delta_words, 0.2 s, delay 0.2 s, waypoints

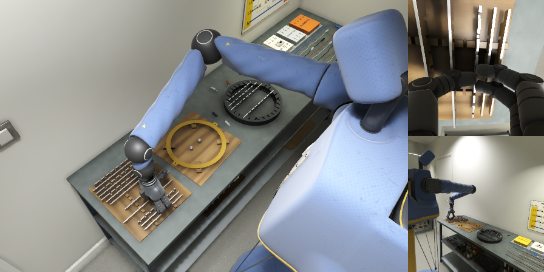R -190 1199 584, 6 100 -6, 73 -9 -67, 0, tips 0 -11 158, 15 9 160, -15 9 160. Camera 1233, 0 79 62, 100 0 0

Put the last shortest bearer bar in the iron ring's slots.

R right 4 up 36 away 5 tipaway 1t500506497i500494497m500494497
